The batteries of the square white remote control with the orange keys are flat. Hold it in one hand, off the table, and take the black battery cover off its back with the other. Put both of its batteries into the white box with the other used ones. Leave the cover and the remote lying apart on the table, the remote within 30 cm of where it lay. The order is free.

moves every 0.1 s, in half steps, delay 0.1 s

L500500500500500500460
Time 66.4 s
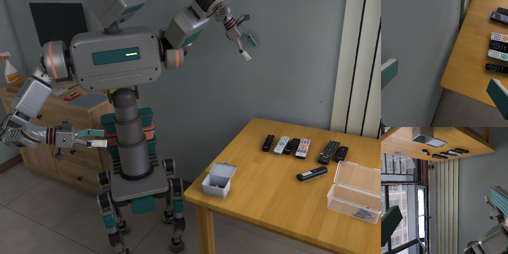C528 R405656540593526525469520593144e290664583 L573627694558581496465520409144e517545620

L505492488497494505460
L513482472491482513460
L524462446486466525460e487568421
L534448420481448536460e487592406
L543436401481434543460e490602410
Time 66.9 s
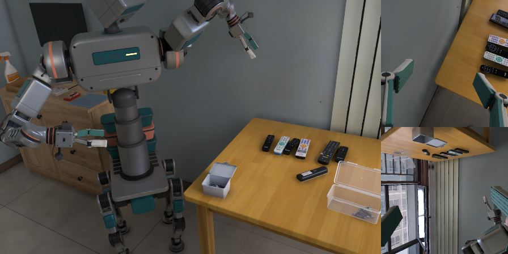C528 R405656540593526525469520593144e290664583 L576623689552585497474513404098e516549614

L546430390483424544469
L547430383486418539500
L546432380490414532500
L547436375494412522500
L546442373497412513500
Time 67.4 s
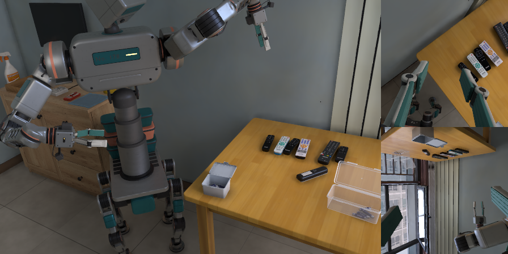C528 R405656540593526525469520593144e290665583 L585610667526596508523502403057e515567600

L547448371501414502500
L545456369504416491500
L543464370504422478500
L539474371506428467500
L536484376504436453500
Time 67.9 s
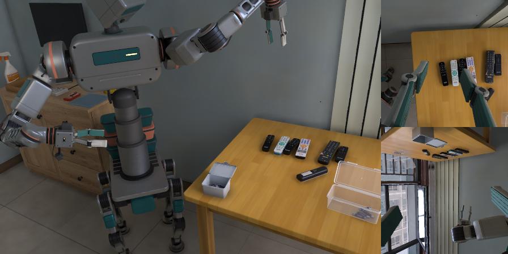C528 R405656540593526525469520593144e290665583 L594600642519595523572502431057e517580595

L533494379503442443500
L530502382500450434500e502666485
L528506382499456428500e508670500
L526510385498462424500e506670513
L525512387495466421500e509658526
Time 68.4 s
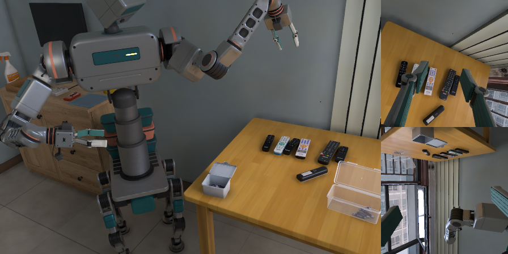C528 R405656540593526525469520593144e290664583 L600599619544581538587470462057e517608591

L524512390490472420500
L520514393488478420500e528636557
L519514397486484419500e535622567
L518516400486490419500
L517516402484496419500
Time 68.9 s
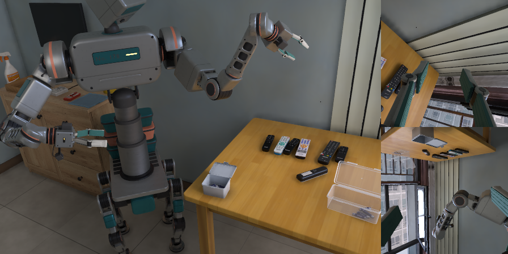C528 R405656540593526525469520593144e290664583 L604602597573551545564426480057e521636599

L515518405484500419500
L514518407482506420500
L514520407482510420500
L514520407481514422500
L514520407481518422500
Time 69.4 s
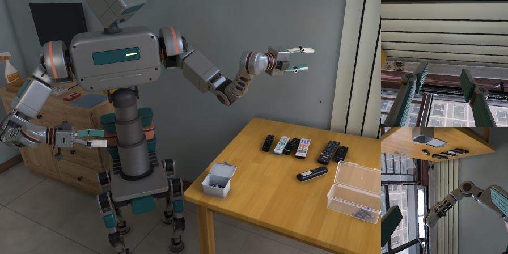C528 R405656540593526525469520593144e290664583 L607606579590510542515402489057e533649616

L512516416483520430500
L509512429486520442500
L507506448488518458500
L504500470493512475500
hold
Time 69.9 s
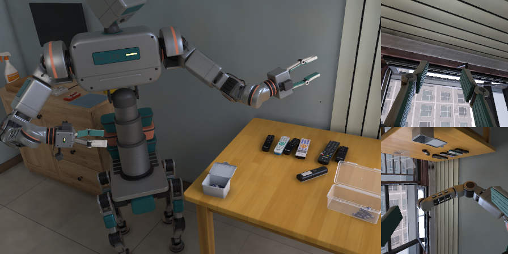C528 R405656540593526525469520593144e290664583 L609609564591475533474404500057e539649623

hold
hold
hold
hold
R500504500 L500504500e495510497
R500516500e490504494 L500516500e483532492
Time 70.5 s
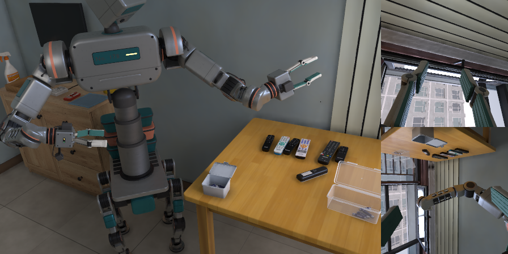C528 R405656540593526525469520593144e290664583 L609609563591473532471404501057e540648624

R500534500e483514492 L499534498e473560487
R500554500e479524491 L499554496e469582484
R499570498502500499500e479538493 L501572496502500499500e467596484
R500572500e483546492 L501574498e470596488
R500568500e485548492 L501570498e476590488
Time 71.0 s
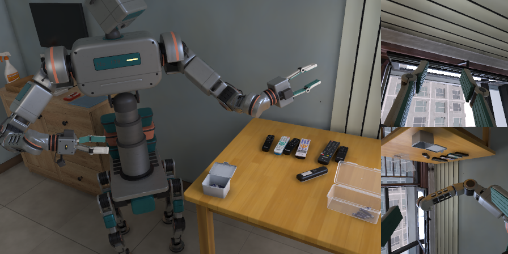C528 R405665540593526525469520593144e287668582 L609618563591473531471404501057e535659621

R500562500e487550491 L500562500e482586488
R500562500e489552491 L500562500e482586488
R500560500e489552489 L500560500e484586486
R500556500e488552487 L500554500e483586484
R500540500e487548483 L499540502e486582479
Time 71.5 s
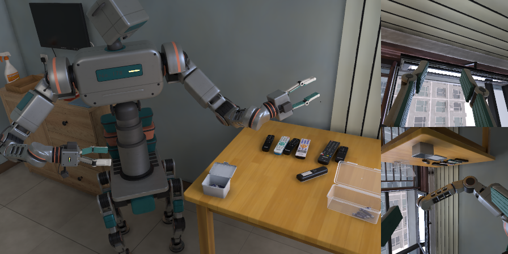C528 R405677540593526525469519593144e284678580 L609630563591473531471404501057e531677619

R500522500498500501500e488530485 L499522502e484562480
L499506504e487536483
R500498500
hold
L500504500500500500500
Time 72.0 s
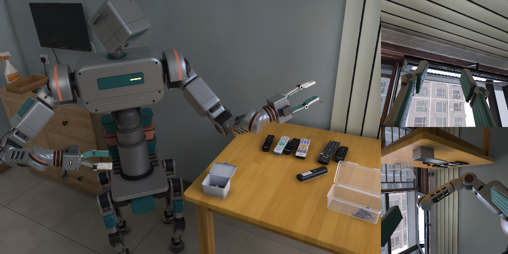C528 R405681540593526525469520593144e282683577 L609633563591473531471404501057e529688616

hold
hold
hold
R500502500 L501504496
L505516486504500507500e503496497
L509534471511502516500e507488494
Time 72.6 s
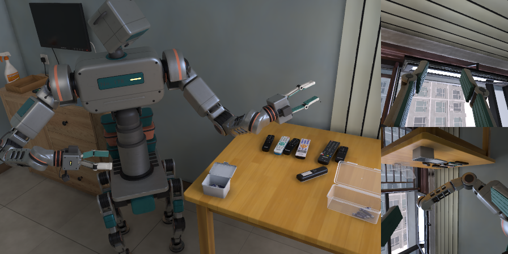C528 R405681540593526525469520593144e282683577 L609634563591473531471404501057e528688616

L513560455518504528500e512480492
L517588439527506538500e518470489
L519614433537504550500e523462485
L520642436546504562500e527456484
L520662453555500572500e531448485
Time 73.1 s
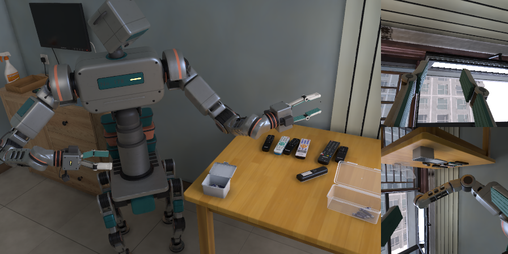C528 R405681540593526525469520593144e282683578 L612646554595486527489401489057e531684614

L519678478562496581500e534444487
L516684514567490585500e534438489
L509682549568484589500e535438492
L504668582564480590500e536436496
L495648609558474590500e535438501
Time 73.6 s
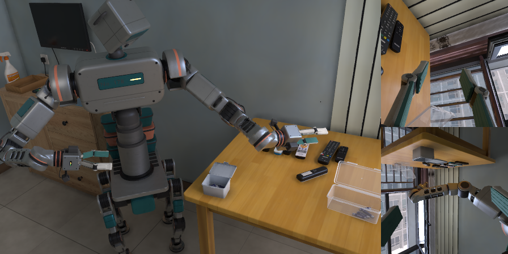C528 R405681540593526525469520593144e282683577 L615680551591524534538421452057e537673611

L489624625549470588500e534440503
L482598629539466583500e530446504
L475572621529466575500e526450505
L473552605520468565500e521456507
L473534584512474553500e518464505
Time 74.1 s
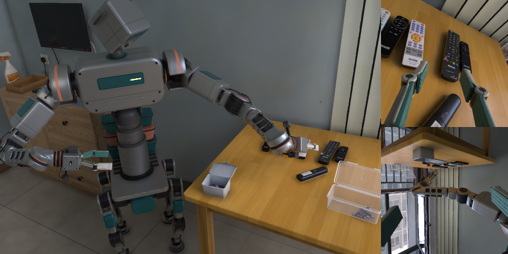C528 R405681540593526525469520593144e282683577 L613704573559552562580474445057e543662611

L480522562506480538500e514474505
L486512539503486524500e509484504
hold
hold
hold
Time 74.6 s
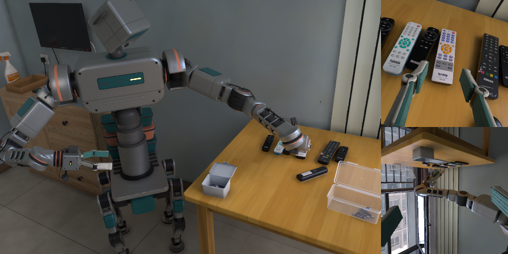C528 R405681540593526525469520593144e282683578 L609709586536560571590499456057e546657612

hold
L507512509
L515526519498500501500
L523546531
L529556538
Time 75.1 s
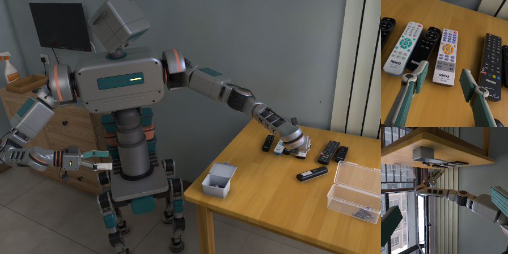C528 R405681540593526525469520593144e282683577 L610710587535561571590500456057e546658613

L525558539
L522552533
L516542527
L512530520
L506520513
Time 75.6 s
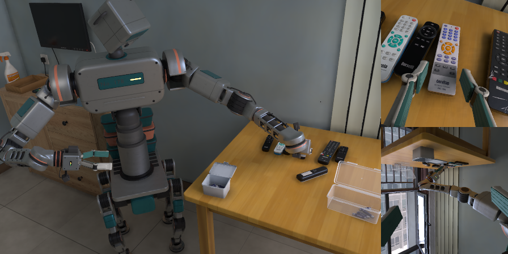C528 R405681540593526525469520593144e282683578 L614720594535561571590500456057e546664616

hold
L501504502
hold
hold
R504500499498500501460 L500500500501500502460
R510498499496500499460 L500500500500500500460
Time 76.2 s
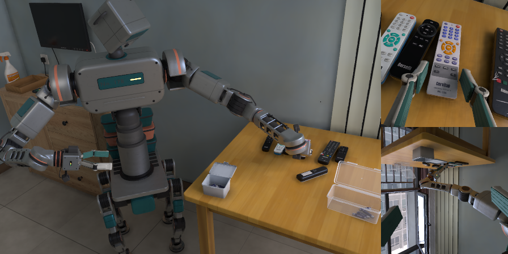C528 R405681540593526525469520593144e282683577 L615723595535561571590500456057e546665617

R520496499489500499460 L500500500500500500460
R531496500485502498460 L500498500500500500460
R545492498477502498460 L499482496500500500490
R553492498472502497462 L498460492500500500490
R560490498468502496500 L494430485498502501490
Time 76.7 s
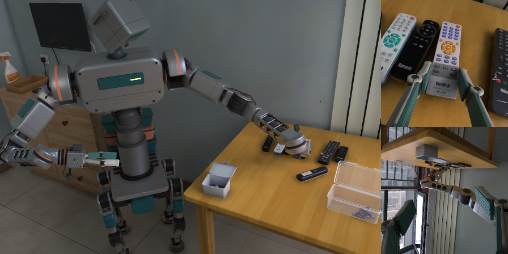C528 R411680540594528522470529591096e285684576 L615722595535561571590500456044e546665617

R564490499466502497500 L490410480498506501500
R566490498466502497500 L486412471497516503500
R565488497466502499500 L482428464495528504500
R565490497466500499500 L477454453493546506500
R565488497467500501500 L473476445493562506500
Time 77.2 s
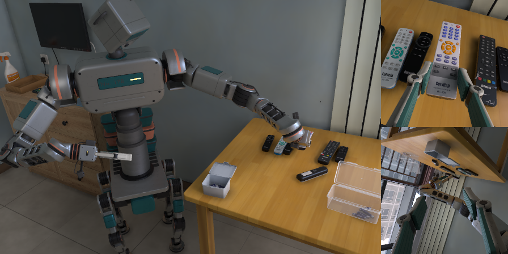C528 R423678539594530515471549582066e292685571 L613707590541564565585499447044e552658623

R565490497467498501500 L469490440493572504500
R565490497467498501500 L468496438494578502500
R565490497468496503500 L465498435496580499500
R565490497468496503500 L462498436498582494500e511532572
R565490497468494503500 L458498437499582490500e511526572
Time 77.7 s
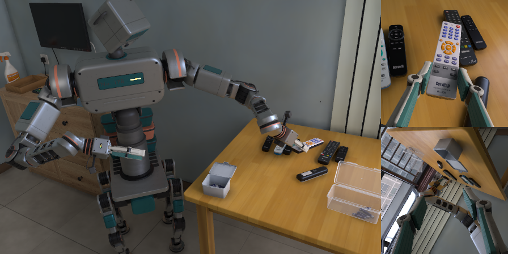C528 R436676539594533510469566569066e301684565 L607705578566567535549498413044e557662637

R565492495468492503500 L452498439503582487500e507530571
R565492495468490505500 L448496440503582482500e501534570
R565492495470490504500 L445494443505582480500
R565494495471488506500 L441492446506580476500
R563494495471486506500 L434492448507578471500
